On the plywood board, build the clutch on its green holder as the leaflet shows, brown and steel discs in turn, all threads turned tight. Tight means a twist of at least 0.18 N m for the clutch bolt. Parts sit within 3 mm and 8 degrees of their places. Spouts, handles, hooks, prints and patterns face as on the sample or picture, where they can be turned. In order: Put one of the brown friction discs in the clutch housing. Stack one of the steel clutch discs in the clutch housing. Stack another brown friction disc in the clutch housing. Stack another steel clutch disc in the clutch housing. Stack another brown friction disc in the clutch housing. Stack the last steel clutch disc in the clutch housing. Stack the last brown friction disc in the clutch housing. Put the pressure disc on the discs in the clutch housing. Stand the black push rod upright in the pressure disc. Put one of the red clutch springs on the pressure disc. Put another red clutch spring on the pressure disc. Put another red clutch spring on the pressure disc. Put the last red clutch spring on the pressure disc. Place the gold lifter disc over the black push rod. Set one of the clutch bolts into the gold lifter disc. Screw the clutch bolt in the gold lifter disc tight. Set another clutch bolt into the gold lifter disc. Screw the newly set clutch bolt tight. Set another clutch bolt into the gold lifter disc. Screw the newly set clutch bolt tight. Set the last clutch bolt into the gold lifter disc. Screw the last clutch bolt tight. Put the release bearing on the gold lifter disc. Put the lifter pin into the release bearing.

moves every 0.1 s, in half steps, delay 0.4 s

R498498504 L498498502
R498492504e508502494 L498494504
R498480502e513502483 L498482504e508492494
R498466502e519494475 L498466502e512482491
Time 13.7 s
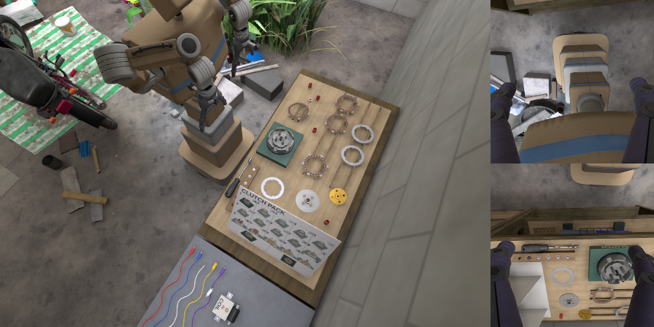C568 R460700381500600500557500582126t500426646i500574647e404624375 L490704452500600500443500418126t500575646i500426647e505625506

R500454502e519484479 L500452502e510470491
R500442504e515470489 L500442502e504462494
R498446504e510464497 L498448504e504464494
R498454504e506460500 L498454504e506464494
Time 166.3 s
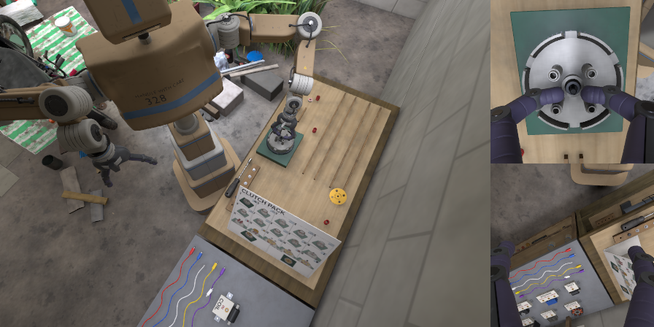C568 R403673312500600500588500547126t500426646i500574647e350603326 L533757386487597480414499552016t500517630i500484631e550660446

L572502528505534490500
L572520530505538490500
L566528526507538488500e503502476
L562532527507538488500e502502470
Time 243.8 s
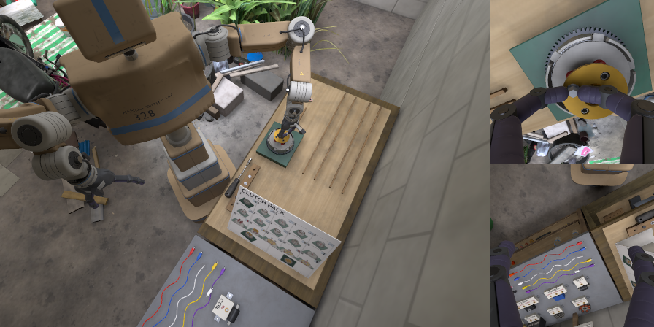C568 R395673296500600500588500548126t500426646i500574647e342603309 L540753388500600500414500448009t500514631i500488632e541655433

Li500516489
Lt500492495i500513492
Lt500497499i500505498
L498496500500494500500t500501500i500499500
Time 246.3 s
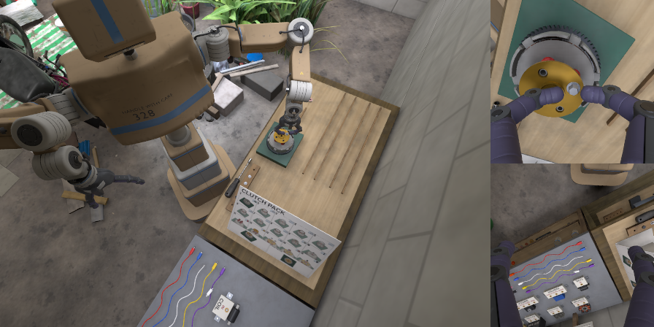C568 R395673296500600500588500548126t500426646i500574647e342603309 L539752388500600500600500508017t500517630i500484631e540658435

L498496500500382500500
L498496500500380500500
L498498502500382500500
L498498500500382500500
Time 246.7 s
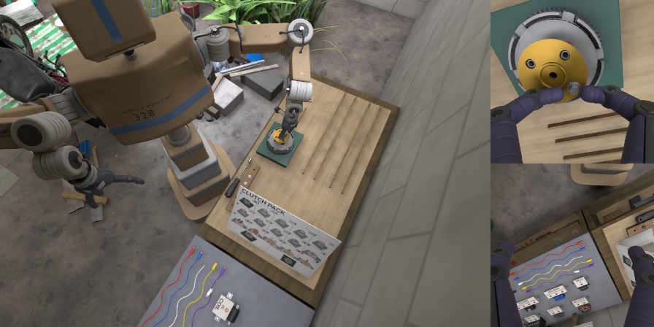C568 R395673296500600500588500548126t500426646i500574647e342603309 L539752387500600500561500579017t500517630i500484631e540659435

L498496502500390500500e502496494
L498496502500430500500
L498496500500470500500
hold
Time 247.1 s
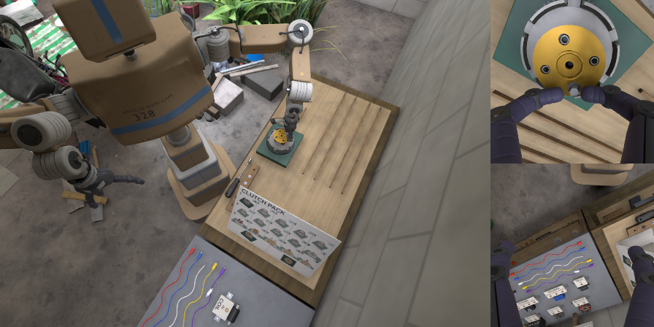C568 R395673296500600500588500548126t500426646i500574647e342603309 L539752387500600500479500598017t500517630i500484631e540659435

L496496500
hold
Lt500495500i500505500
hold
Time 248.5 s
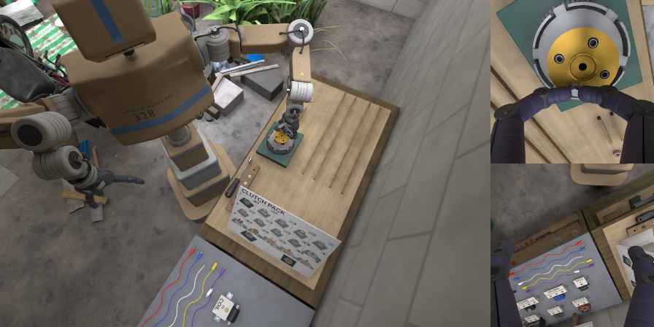C568 R395673296500600500588500548126t500426646i500574647e342603309 L540752387500600500441500581005t500514630i500492631e540659435

L496498500500622500500i500508495
L498498500498622500500t500494497i500509495
L498498500498622500500
L498498500500622500500t500493496i500511494e502494492
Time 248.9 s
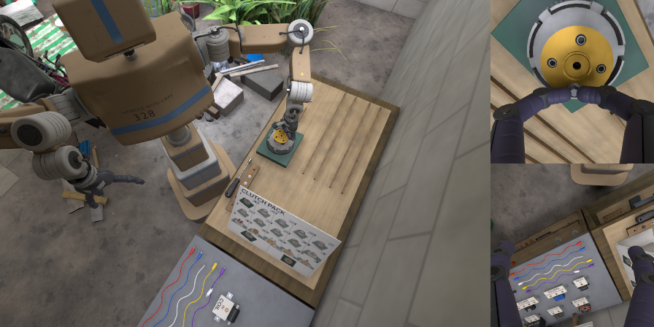C568 R395673296500600500588500548126t500426646i500574647e342603309 L539752387500600500460500592005t500513630i500492630e540659435

L498498500500620498500
L498498500500622500500t500492496i500512493
L498498500500622500500t500491495i500513492
L498498500500624500500e502492494
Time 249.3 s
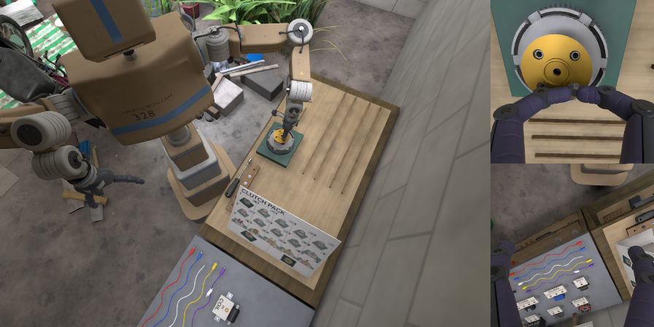C568 R395673296500600500588500548126t500426646i500574647e342603309 L539752388500600500545500589004t500512630i500491631e540659435

L498498500498622500500i500515491
L498498498498622500500t500490494i500515490
L498498498500622500500
L498498498500624500500
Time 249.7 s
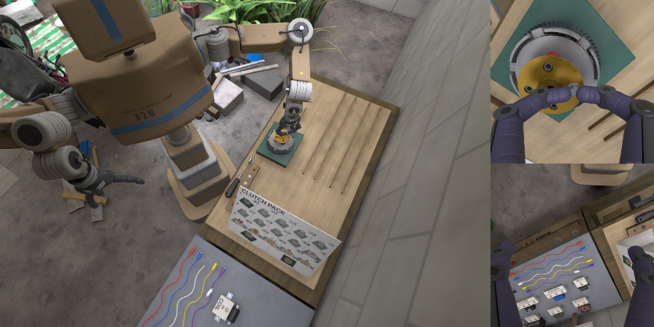C568 R395673296500600500588500548126t500426646i500574647e342603309 L539752388500600500597500524004t500512630i500491631e540658435

L498498498500622500500e503492490
L498498498498622500500
L498498498498624500500
L496496498500620500500
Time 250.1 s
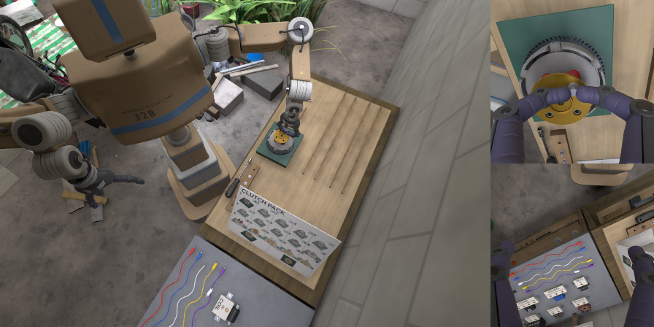C568 R395673296500600500588500548126t500426646i500574647e342603309 L539752388500600500574500432004t500512630i500491631e540657435

L496498498500622500500
L496498498500624500500
L496496498498624500500e498490494
L496496498498622500500
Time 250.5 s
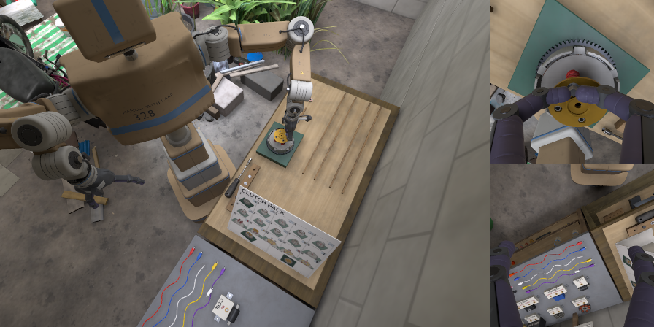C568 R395673296500600500588500548126t500426646i500574647e342603309 L540752388499600500495500400004t500512630i500491631e541656435

L496498498500612500500
L496498500500574500500
L496496500500530500500
hold
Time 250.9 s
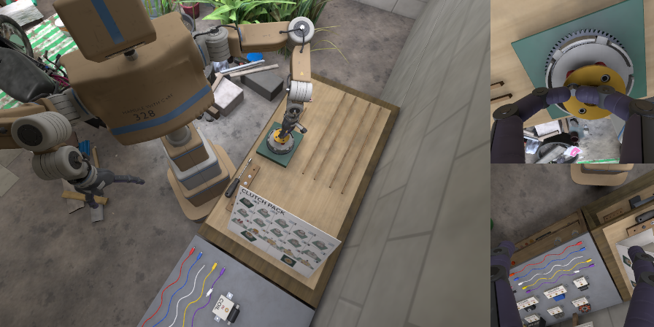C568 R395673296500600500588500548126t500426646i500574647e342603309 L540752388500600500420500440004t500511630i500491631e541655434

hold
L496496500500496500500t500493496i500512493
L496496500500494500500t500498499i500505498
L496498500500484500500t500501500i500499500
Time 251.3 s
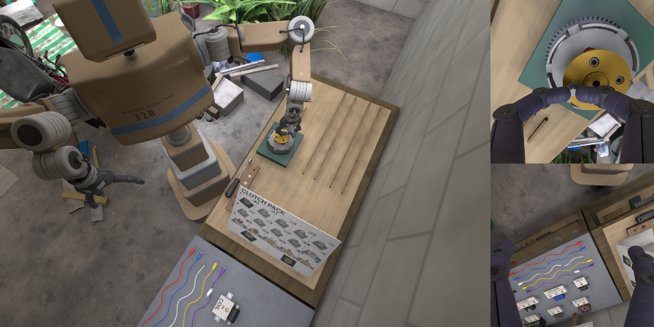C568 R395673296500600500588500548126t500426646i500574647e342603309 L540752388500600500401500490004t500512630i500491631e541655433

L496498500500466500500t500504500i500497500
L496498502500432500500t500506500i500495500
L498498502500402500500i500493500
L498498502500386500500t500502500e502502500
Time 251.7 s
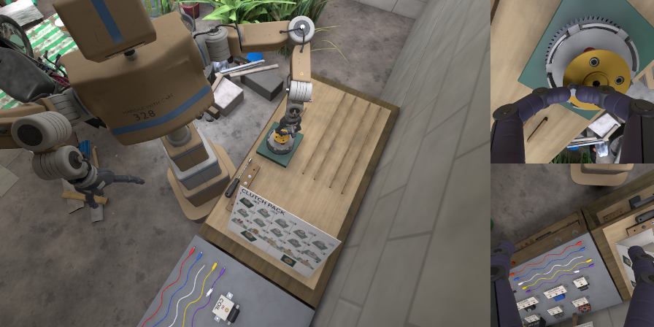C568 R395673296500600500588500548126t500426646i500574647e342603309 L540752388500600500401500489004t500512630i500491631e541654433

L498496502500380498500i500497500
L496496502500380498500
L494496502500380500500
L496496502500380500500
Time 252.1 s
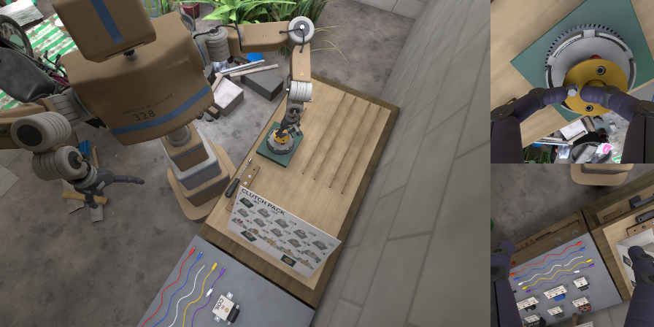C568 R395673296500600500588500548126t500426646i500574647e342603309 L539752388499600500415500447014t500517630i500486631e541655434

L496498500500382500500e502500496
L496498500500382500500
L496496498500382500500
L496496500500382500500
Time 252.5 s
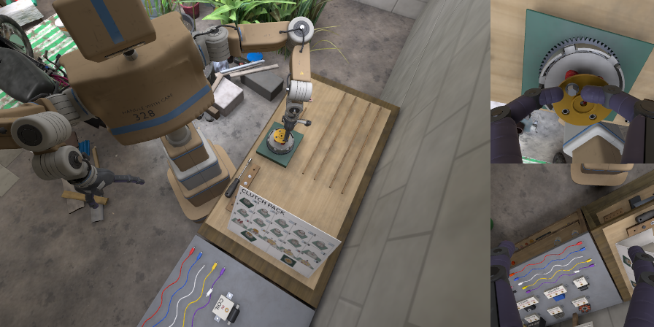C568 R395673296500600500588500548126t500426646i500574647e342603309 L539752388500600500485500401017t500517630i500483631e541656435

L496496500500380500500
L496496500500380500500e502500494
L498498500502380500500
L498496500500380500500
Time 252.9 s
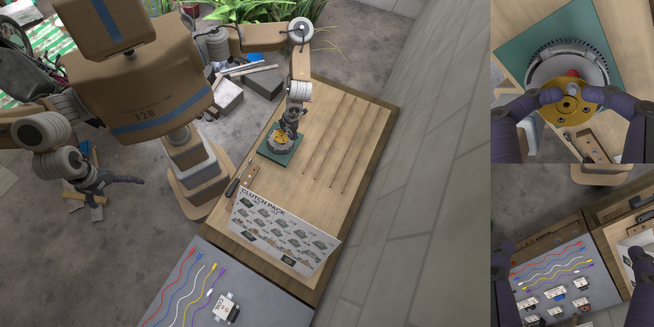C568 R395673296500600500588500548126t500426646i500574647e342603309 L539753388500600500563500423017t500517630i500483631e540657435

L498496500500380500500
L498496500500382500500
L498498500500380500500
L498498500500382500500e502498494
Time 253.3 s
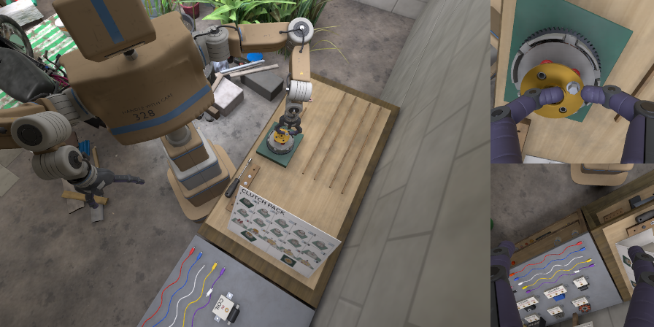C568 R395673296500600500588500548126t500426646i500574647e342603309 L539752388500600500600500496017t500517630i500483631e541657435

L496496500500382500500
L498496500500380500500
L498496500500380500500
L498496502500382500500
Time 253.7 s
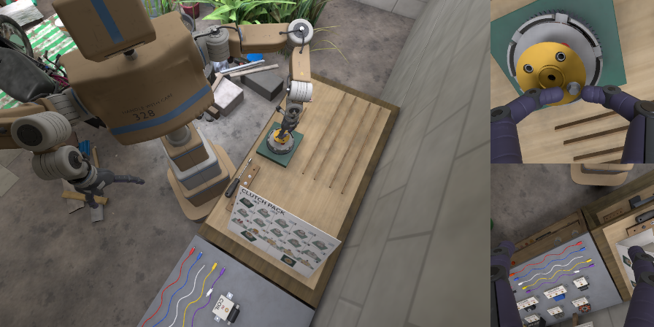C568 R395673296500600500588500548126t500426646i500574647e342603309 L539752387500600500575500566017t500517630i500483631e540659435

L498496502500388500500
L498498500500430500500
hold
L496496500500496500500
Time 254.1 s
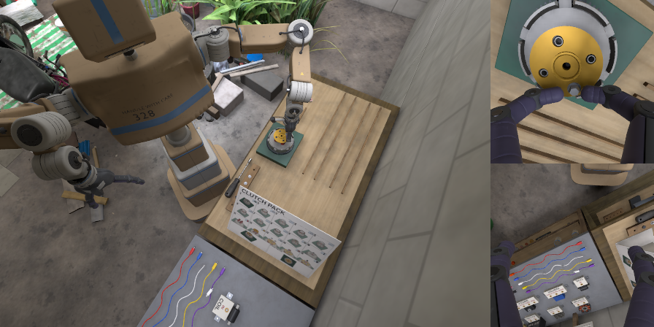C568 R395673296500600500588500548126t500426646i500574647e342603309 L539752387500600500491500600017t500517630i500483631e540659435

hold
L498496502
Lt500494500i500506500
hold
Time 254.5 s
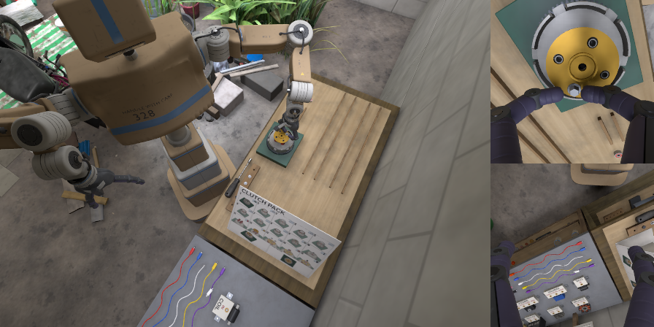C568 R395673296500600500588500548126t500426646i500574647e342603309 L540753387500600500441500581017t500517630i500483631e540660435

hold
Lt500501500i500506500
Li500506499
Li500506499
